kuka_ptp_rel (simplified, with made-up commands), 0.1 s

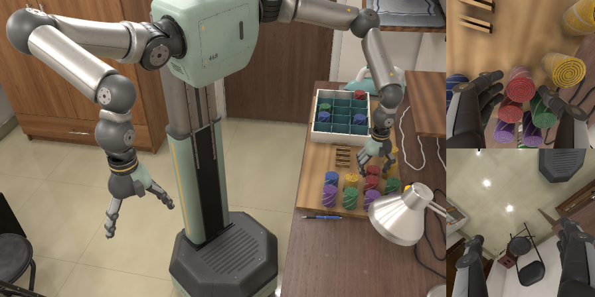R joints -11 118 2 106 -72 24 23, 420 -524 1187, 0 0 -100, 0 100 0, 126, tips 0 -75 145, 23 74 147, 0 74 147, -23 74 147. L joints 72 48 -108 81 -57 -7 -11, 514 351 847, 0 0 -100, 69 72 0, 61, tips 0 40 145, 23 -37 146, 0 -38 146, -23 -38 146. Torso joints 886. Base. Camera 1081 -757 1880, -63 47 -61, 64 76 -7

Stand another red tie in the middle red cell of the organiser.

R: PTP_REL {A1 -0.06, A2 0.02, A3 0.04, A4 -0.03, A5 0.02, A6 0.02, A7 0.00}
L: GRIP(59.9)
L: SET_thumb({thumb_x 0.0, thumb_y -1.6, thumb_z 0.0})
L: SET_index({index_x 0.0, index_y 1.2, index_z 0.0})
L: SET_middle({middle_x 0.0, middle_y 1.4, middle_z 0.0})
L: SET_ring({ring_x 0.0, ring_y 1.5, ring_z 0.3})
